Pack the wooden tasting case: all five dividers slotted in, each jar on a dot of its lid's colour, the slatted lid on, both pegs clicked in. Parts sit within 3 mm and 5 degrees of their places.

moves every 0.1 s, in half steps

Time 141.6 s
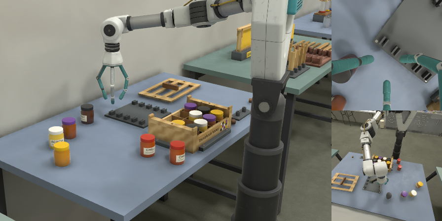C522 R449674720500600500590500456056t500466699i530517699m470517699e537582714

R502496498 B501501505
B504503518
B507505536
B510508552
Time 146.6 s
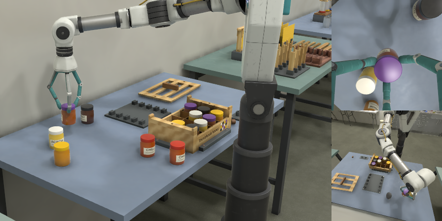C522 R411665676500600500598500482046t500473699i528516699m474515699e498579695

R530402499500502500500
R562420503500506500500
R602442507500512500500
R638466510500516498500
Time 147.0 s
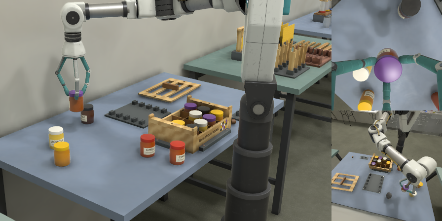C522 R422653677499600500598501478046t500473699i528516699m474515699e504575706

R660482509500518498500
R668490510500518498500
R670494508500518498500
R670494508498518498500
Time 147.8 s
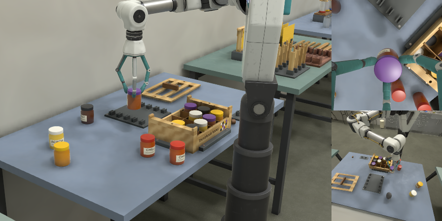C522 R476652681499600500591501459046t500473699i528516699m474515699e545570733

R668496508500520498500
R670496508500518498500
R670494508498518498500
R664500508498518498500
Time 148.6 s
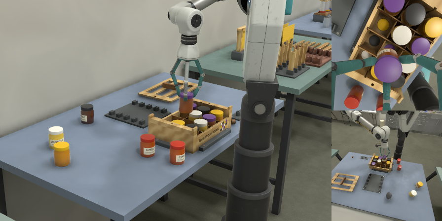C522 R523656684499600500582501443046t500473699i528516699m474515699e583549739

R514524499
hold
R502500498
hold
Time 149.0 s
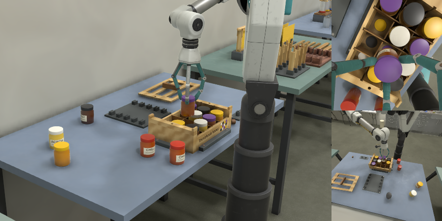C522 R524659684500600500582500443046t500473699i528516699m474515699e583549739

hold
R500506496500500498500
R502516494
R502540494
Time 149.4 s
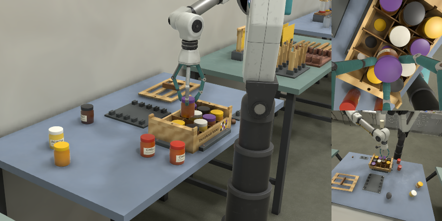C522 R524661684501600500582499443046t500473699i528516699m474515699e582550739

R502562494
R500578496
R502582496
R502570496
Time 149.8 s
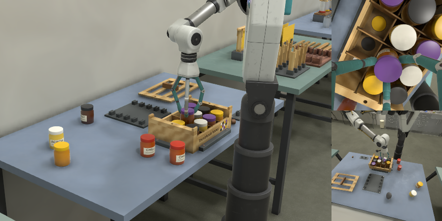C522 R524674684501600500582499443046t500473699i528516699m474515699e578556739

R502552496
R500530498
R502516498
R502506498
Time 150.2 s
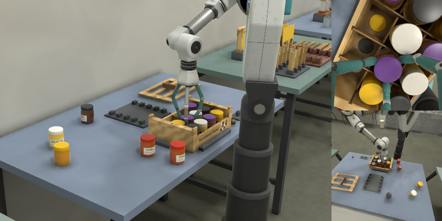C522 R524680684501600500582499443046t500473699i528516699m474515699e575560739

R502502496
hold
hold
Rt500505498i492495498m508496498
Rt500499500i499500500m500500501
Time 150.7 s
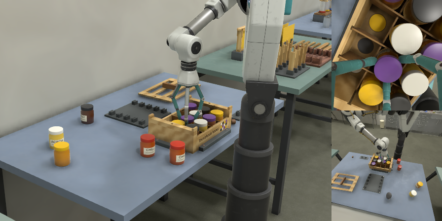C522 R524680684501600500582499443047t500472699i528516699m474515699e575560739

R500496496i501501500m499500500
R500492498t500499500i501501500m499501500
R500478498t500498500i501501500m498501500
R500460496t500498500i502501500m497501500
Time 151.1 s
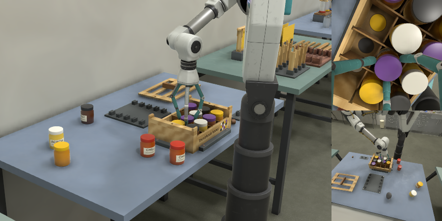C522 R524678684501600500582499443052t500470699i530517700m472516700e575560739

R490438495t500498500i502501500m498501500
R475428490
R435438481500496500500t500497500i499500500
R398458471500494500500i498499500e432540494
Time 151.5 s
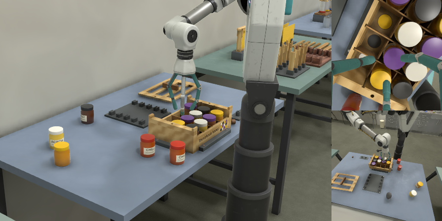C522 R518668682501600500582499443056t500467699i531518700m470517700e576557739

R365480463500490500500e399568488
R349492459500490500500e381570480
R343498457500490500500
R343500457500490500500
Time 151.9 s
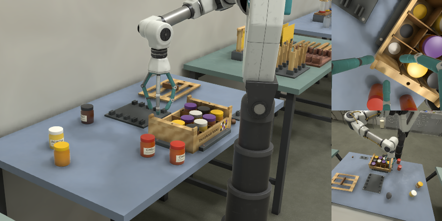C522 R494667676501600499585499448055t500466699i530517700m470517700e557569736

R343500457500490500500
R343500457502490502500
R343500457502490502500
R345500457502490502500
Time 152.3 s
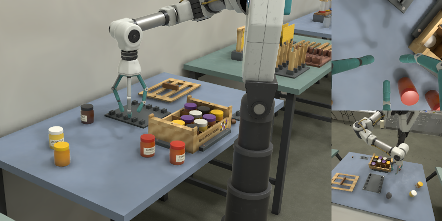C522 R467667669502600500588499453055t500466699i530517700m470517700e536578727

R343498457500490502500
R343500457500490502500
R343498457500490504500
R345500457502490504500
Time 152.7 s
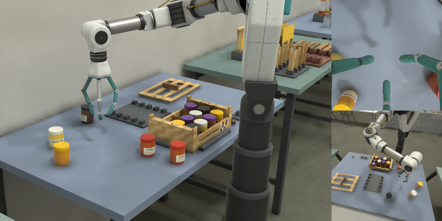C522 R441668663502600499591498459055t500466699i530517700m470517700e516583713

R345500457502490504500
R345500459502490502500
R349504459500492502500
R359510462500492504500
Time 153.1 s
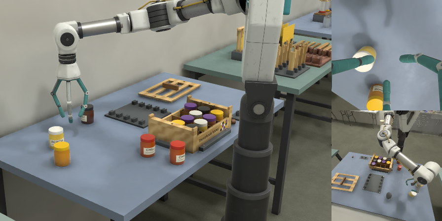C522 R415668656502600499593498463055t500466699i530517700m470517700e498583693

R398524471
R441532483502496504500
R478530494
R494516499
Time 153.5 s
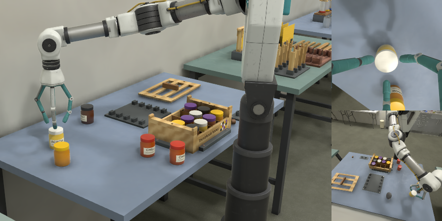C522 R404673653501600500594499466055t500466699i530517700m470517700e489582677

hold
hold
hold
R504506500t500497501i502501500m498502500
R504516500
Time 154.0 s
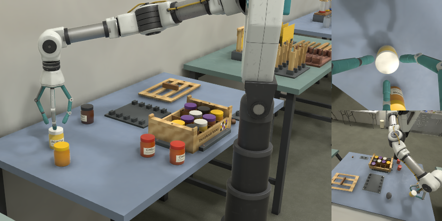C522 R404674653500600500594500466056t500466699i530517700m470517700e489582677

R502530500
R502536498t500499500
R502532498
R502524498
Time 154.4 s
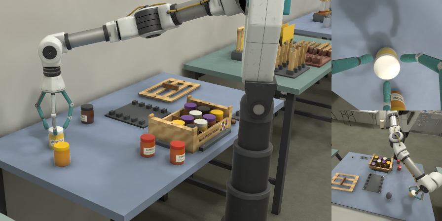C522 R404679653500600500594500466060t500463700i532518700m468519700e489584674

hold
hold
hold
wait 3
R504496498
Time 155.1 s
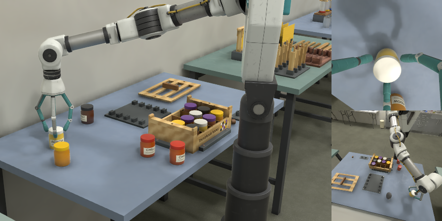C522 R404681654500600500594500466060t500463700i532518700m468519700e489585673

hold
hold
hold
Rt500506500i496498500m504497500
hold
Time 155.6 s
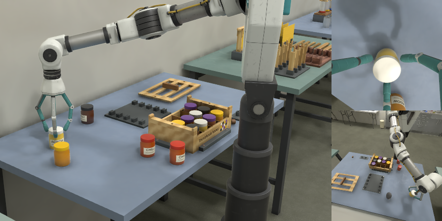C522 R404681654500600500594500466058t500464700i531518700m469518700e489585674

Rt500506500i496498500m504497500
Rt500506500i496497500m505497500
Rt500506500i495497500m501500500
Rt500502500i499500500m501499500
Rt500506498i493496498m508495498
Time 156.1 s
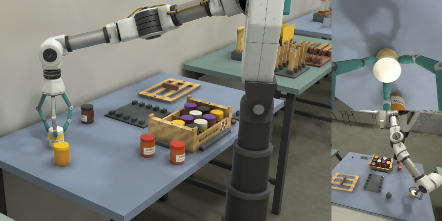C522 R404681654500600500594500466049t500471700i527516700m472517700e489585674

Rt500510497i488492496m515491496
Rt500514496i484490495m519489495
Rm518490495
R504486496m517490495
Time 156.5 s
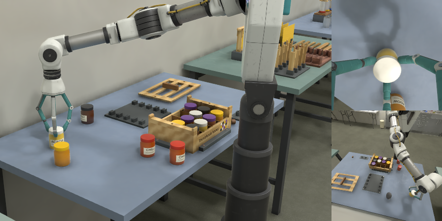C522 R404681654500600500594500466047t500472699i526515699m473516700e489585674

R504470496
R502444498t500512497i484491496
R502420498
R502402498
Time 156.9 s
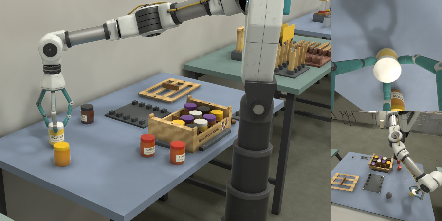C522 R404675654500600500594500466047t500472699i526515699m473516700e489583677

R504394498
R512396501
R526400504500498500500
R557416511500496500500
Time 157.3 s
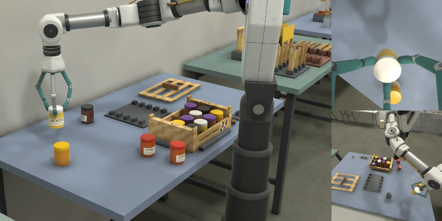C522 R405659654500600500594500466047t500472699i526515699m473516700e490576684

R596438524500492500500
R632464533500490498500i483492495m516489495
R655482541500488498500
R665490542500488498500
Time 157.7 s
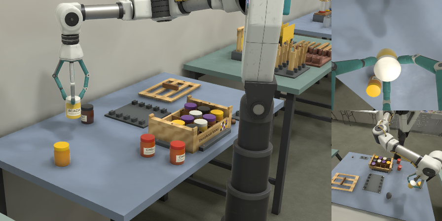C522 R423651659499600500596501470046t500472699i526515699m472515700e502575703

R667494542500488498500
R669496540500488498500
R667496540498488498500
R667496540498486498500
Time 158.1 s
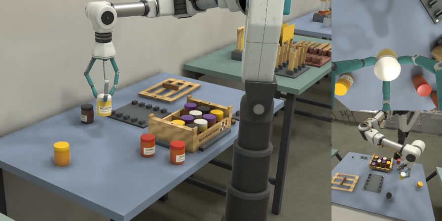C522 R450651666499600500597501477046t500472699i525515699m472515700e522575721

R667496540500486498500i483493496m518491495
R667496540500486498500
R665496540500488496500
R663496540500488496500
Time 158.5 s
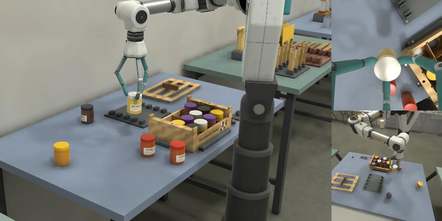C522 R478651674499600500599501485046t500473699i526515699m472516700e544570733

R661498540500488498500
R636506531500490498500
R594520522
R551526510500496498500
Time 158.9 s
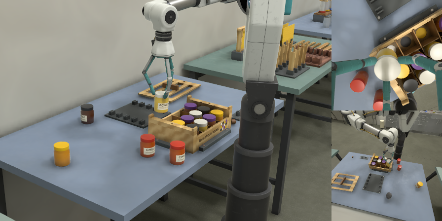C522 R501652680499600500600501490046t500473699i526515699m472516700e564561738

hold
R506508499
hold
hold
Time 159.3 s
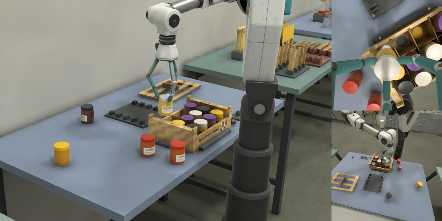C522 R503655680500600500600500491046t500473699i526515699m472516700e566561739

Ri482494495m518491495
hold
R502496498
R500500498500500498500
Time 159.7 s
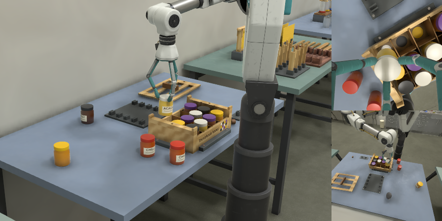C522 R503655680500600500600500491046t500473699i525516699m472516700e566561739

R498508498500500496500
R496526496501500494500t500510498i483492495m519492495
R498548496
R500570496
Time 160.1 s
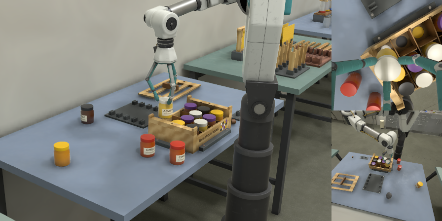C522 R503659680503600500600497491046t500473699i525516699m472516700e564563738

R502586498e484522495
R502586498
R502572498
R502550496
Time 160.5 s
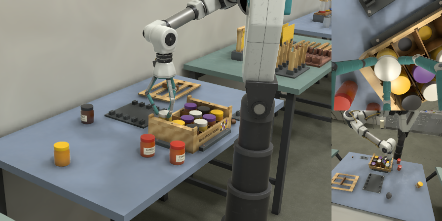C522 R503673680503600501600497491046t500473699i525516699m472516700e560568737

R502530496
R502514498
R502506498
hold
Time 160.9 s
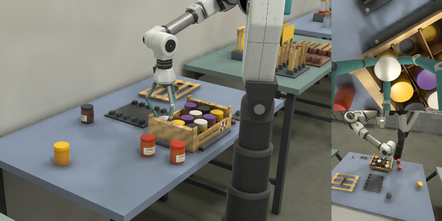C522 R503678680503600501600497491046t500473699i525516699m472516700e559570736

hold
hold
R500498498t499509498i482494495m519492495
hold
Rt500504499i491497498m510496498
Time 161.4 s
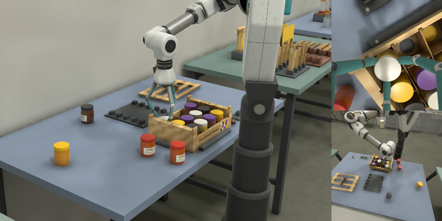C522 R503678680503600501600497491046t500473699i525516699m472517700e559570736

Rt500499500i500499500m501500500
R502496496i501500500m499500500
R502494496t500498500i502500500m499501500
R502486498t500498500i502501500m499501500
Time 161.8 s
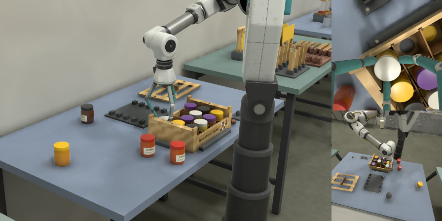C522 R503678680503600501600497491051t500471699i527516699m470517700e559570736

R502470498t500498500i502502500m498501500
R494450499t500498500
R484432505500502500500t500496500i501500500m500500499
R456436516500504500500m501499500
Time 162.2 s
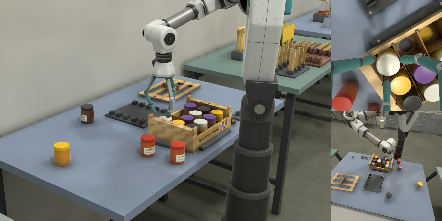C522 R501670681503600501600498491055t500467699i529518699m469518699e560567737

R419456531500506500500
R386484545500508500500
R363502553500508502500
R355510556500508502500
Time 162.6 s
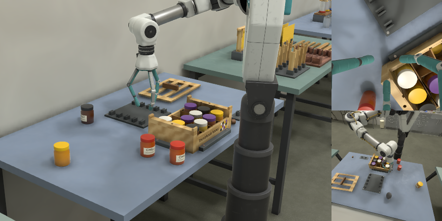C522 R483667688503600500599497487055t500466699i529517699m470517700e554569736

R353512558500510502500i501500500e418530471
R353512558500510502500e414526467
R355514558502510504500
R355514556502510504500
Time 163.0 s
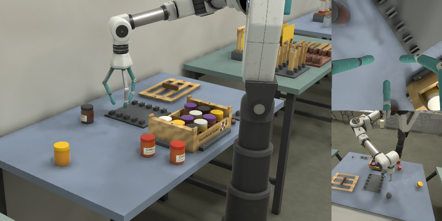C522 R458670698502600499598498481056t500466699i530517699m470517700e539574730

R355514556502510504500
R355514556502510504500
R359514556502508504500
R380512548502508504500
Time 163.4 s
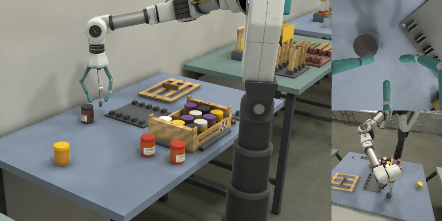C522 R434673708501600499597498476056t500466699i530517699m470517700e522578720

R409506537
R444502521
R473500510
hold
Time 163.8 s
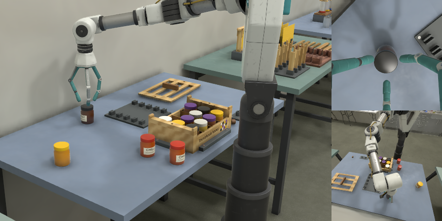C522 R424674712501600499597499474056t500466699i530517699m470517700e511579711

hold
R502496498
hold
R502498498t500497500i502501500m498501499
R502506498
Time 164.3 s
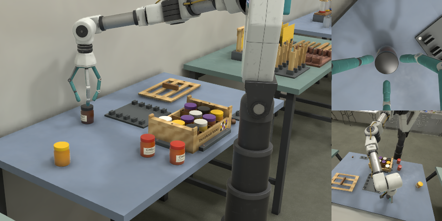C522 R424674712500600500597500474058t500464699i531518699m469518699e511579711

R500516498m498501500
R500528498
R502536498
R504534498
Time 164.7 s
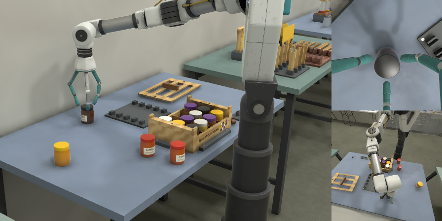C522 R423679712500600500597500474061t500463699i532518699m468519700e510581709

R504526496
R502512496
hold
hold
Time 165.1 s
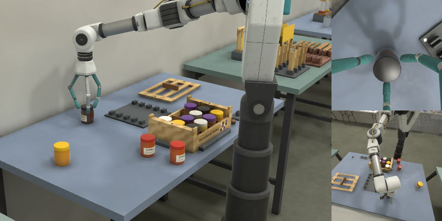C522 R423682712500600500597500474061t500463699i532518699m468518700e510583708

hold
Rt500502500i498499500m503499500
Rt500504500i496498500m505498500
Rt500504500m505497500
Rt500504500i496498500m504497500
Rt500504500i496498500m505497500
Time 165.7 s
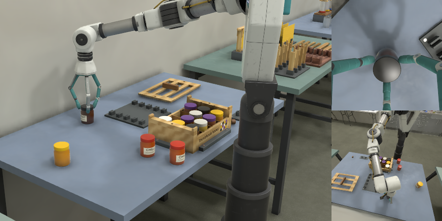C522 R423682712500600500597500474051t500468699i528516700m472516700e510583708

Rt500504500i496497500m501500500
Rt500500501i499499499m502499499
Rt500505499i493496498m508495498
Rt500510497i487493496m514491496
Rt500513496i483491495m517490495
R502494498i484491496
